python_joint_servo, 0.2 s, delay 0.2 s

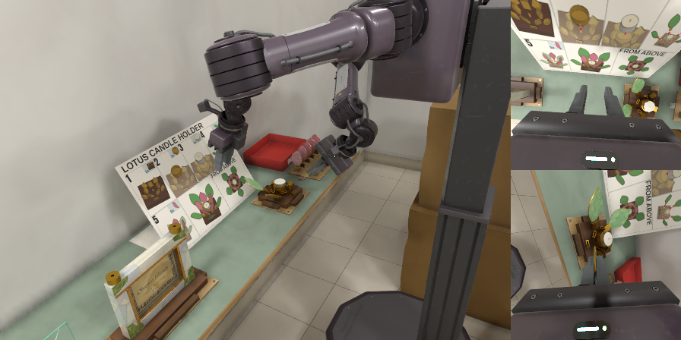R joints 55 7 -116 106 -67 -89 -80, 317 39 116, 71 13 -69, 70 -11 70, 2. L joints 85 64 -102 116 -61 -24 -44, 480 260 221, 35 -1 -94, 0 -100 0, 30. Torso joints 879. Base. Camera -143 982 713, 51 -71 -48, -84 -54 -9
right.servo_j([0.955, 0.118, -2.024, 1.852, -1.171, -1.545, -1.398])
right.gripper.move(0.002)
left.servo_j([1.490, 1.124, -1.789, 2.016, -1.070, -0.422, -0.771])
left.gripper.move(0.030)
torso.move(0.879)
base.move(0.000, 0.000, 0.000)

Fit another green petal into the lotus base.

right.servo_j([1.033, -0.082, -2.220, 1.699, -1.093, -1.457, -1.358])
right.gripper.move(0.000)
left.servo_j([1.491, 1.121, -1.788, 2.016, -1.073, -0.422, -0.767])
